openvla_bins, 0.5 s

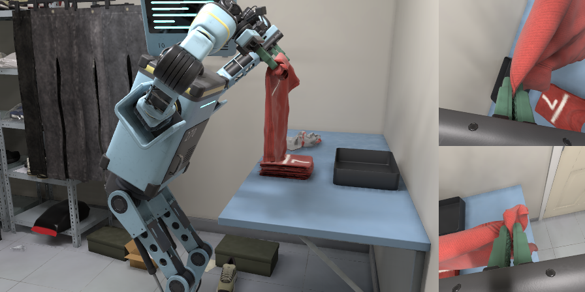R 159 -241 1197, 68 73 -3, -28 23 -93, 6. L 241 -315 1482, 65 75 -14, -71 66 25, 3. Base. Camera 1361, 0 -97 -25

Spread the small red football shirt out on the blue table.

87 141 133 134 125 143 10 87 141 135 134 128 144 7 128 128 128
